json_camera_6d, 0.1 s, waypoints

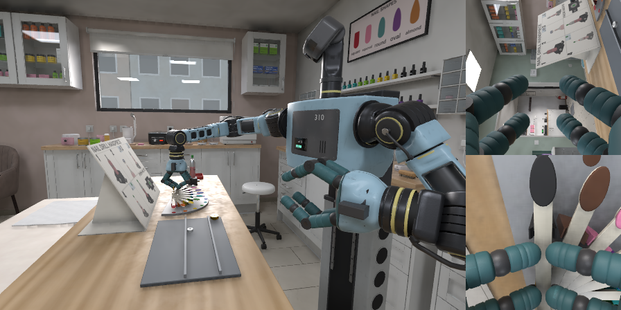R -237 148 1049, -1 99 14, 100 2 -8, 2, tips 19 -9 109, 19 9 109, -19 9 109, -19 -9 109. L 105 54 413, -70 -11 70, -1 99 14, 24, tips 19 20 131, 19 -20 131, -19 -20 131, -19 20 131. Base. Camera 336, 1 -99 -13
{"right": {"position": [-0.237, 0.148, 1.049], "rotation": [0.080, -0.135, 0.988, 0.997, 0.023, -0.077], "gripper": 0.002, "thumb": [0.019, -0.009, 0.109], "index": [0.019, 0.009, 0.109], "middle": [-0.019, 0.009, 0.109], "ring": [-0.019, -0.009, 0.109]}, "left": {"position": [0.105, 0.054, 0.413], "rotation": [0.711, -0.086, 0.698, -0.013, 0.991, 0.136], "gripper": 0.024, "thumb": [0.019, 0.020, 0.131], "index": [0.019, -0.020, 0.131], "middle": [-0.019, -0.020, 0.131], "ring": [-0.019, 0.020, 0.131]}, "base": [0.000, 0.000, 0.000]}

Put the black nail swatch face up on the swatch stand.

{"right": {"position": [-0.237, 0.151, 1.049], "rotation": [0.085, -0.125, 0.989, 0.996, 0.021, -0.083], "gripper": 0.003, "thumb": [0.019, -0.010, 0.109], "index": [0.019, 0.010, 0.109], "middle": [-0.019, 0.010, 0.109], "ring": [-0.019, -0.010, 0.109]}, "left": {"position": [0.104, 0.054, 0.413], "rotation": [0.707, -0.088, 0.702, -0.010, 0.991, 0.135], "gripper": 0.024, "thumb": [0.019, 0.020, 0.131], "index": [0.019, -0.020, 0.131], "middle": [-0.019, -0.019, 0.131], "ring": [-0.019, 0.020, 0.131]}, "base": [0.000, 0.000, 0.000]}
